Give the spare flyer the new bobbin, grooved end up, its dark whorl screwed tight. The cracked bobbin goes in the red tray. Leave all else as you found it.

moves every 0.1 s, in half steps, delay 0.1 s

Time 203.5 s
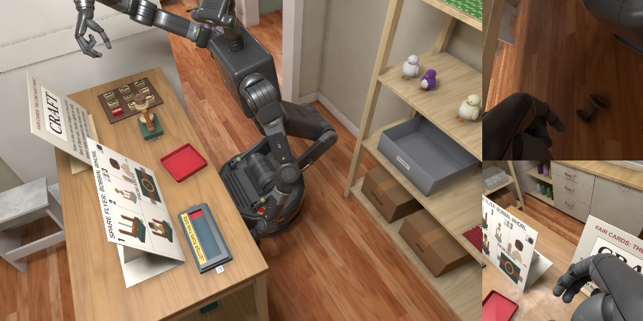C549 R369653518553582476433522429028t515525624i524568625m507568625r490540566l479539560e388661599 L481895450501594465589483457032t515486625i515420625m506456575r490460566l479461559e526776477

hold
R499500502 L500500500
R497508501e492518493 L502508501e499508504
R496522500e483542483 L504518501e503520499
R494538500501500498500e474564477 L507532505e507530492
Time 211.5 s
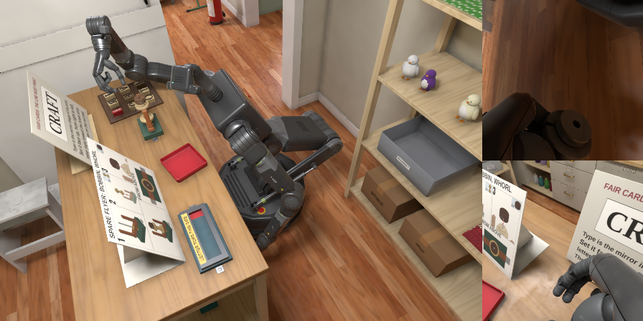C549 R369691518553582476433522429028t515525624i524568625m507568625r490540566l479539560e366715584 L482933450503592461589480460000t516464624i516443625m507456569r490459562l479460556e532812469

Li500499500r500500502
Lm500500502
Lt499499500l500500501
Li500501500
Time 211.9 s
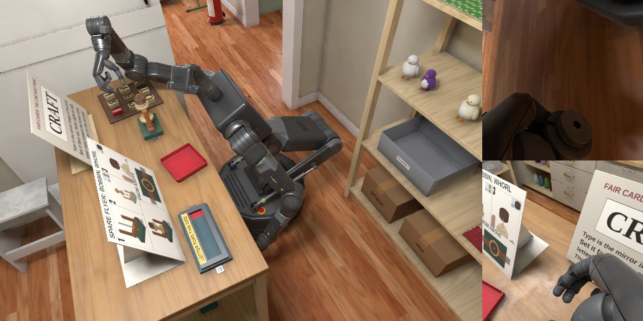C549 R369691518553582476433522429028t515525624i524568625m507568625r490540566l479539560e366715584 L482933450503592461589480460000t516464624i516442625m507456572r490459564l479461558e532812468

L499498502m500500501
hold
Lr500500501
L502498501
hold
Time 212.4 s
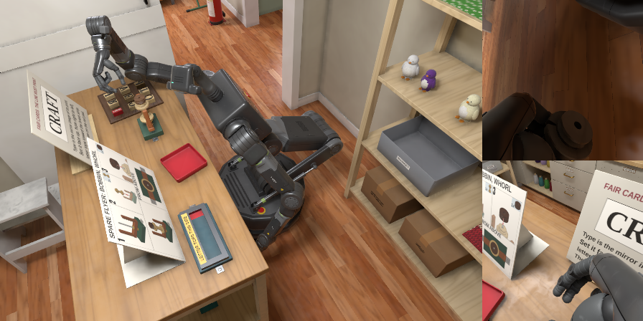C549 R369691518553582476433522429028t515525624i524568625m507568625r490540566l479539560e366715584 L482933450503592461589480460000t515464624i516442626m507456572r490459565l478461558e531813469

hold
R503494503 L498494499
R507482505499500502500e506488502 L494486498e498490499
R509468505e512472502 L493474497499500502500e496478500
R510454508499498504500e516460504 L494460498e495466502
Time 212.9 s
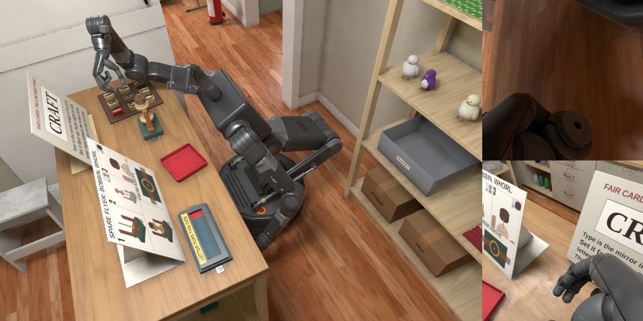C549 R370689518552582476433522429028t515525624i524568625m507568625r490540566l479539560e368712585 L481931450503592461589480460000t515464624i516442626m507456572r490459565l478461558e531810469

R506450507e519454501 L496452499e496456499
R505442504e522446498 L498444499500500500500e502448494
R501442503e525444497 L498442499e503446493
R501450503e522450500 L500448500e499452497
